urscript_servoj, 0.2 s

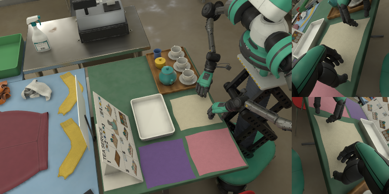R joints 30 63 -82 133 13 -45 43, 255 -86 28, -2 1 -100, 70 71 -1, 32, tips 15 23 124, 21 70 126, 4 70 126, -13 71 122, -28 73 109. L joints 10 64 -61 134 15 -45 32, 260 102 31, 1 0 -100, -71 70 -1, 32, tips 15 -24 124, 21 -70 125, 4 -71 125, -12 -71 122, -27 -73 109. Torso joints 343. Base. Camera 778 996 1282, -10 -67 -73, -97 22 -7
servoj([0.5233, 1.1034, -1.4269, 2.3237, 0.2210, -0.7854, 0.7426]) # right
rq_move(170) # right
set_thumb([0.015, 0.023, 0.124]) # right
set_index([0.021, 0.070, 0.126]) # right
set_middle([0.004, 0.070, 0.126]) # right
set_ring([-0.013, 0.071, 0.122]) # right
set_little([-0.028, 0.073, 0.109]) # right
servoj([0.1831, 1.1120, -1.0708, 2.3394, 0.2565, -0.7799, 0.5635]) # left
rq_move(171) # left
set_thumb([0.015, -0.024, 0.124]) # left
set_index([0.021, -0.070, 0.125]) # left
set_middle([0.004, -0.071, 0.125]) # left
set_ring([-0.012, -0.071, 0.122]) # left
set_little([-0.027, -0.073, 0.109]) # left
set_torso([0.343])
set_base([0.000, 0.000, 0.0000])

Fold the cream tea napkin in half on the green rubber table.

servoj([0.5191, 1.0964, -1.4277, 2.3084, 0.2158, -0.7759, 0.7423]) # right
rq_move(171) # right
set_thumb([0.015, 0.024, 0.124]) # right
set_middle([0.004, 0.070, 0.125]) # right
servoj([0.1780, 1.1039, -1.0741, 2.3233, 0.2474, -0.7695, 0.5626]) # left
rq_move(170) # left
set_middle([0.004, -0.070, 0.125]) # left
set_base([0.000, 0.000, -0.0003])
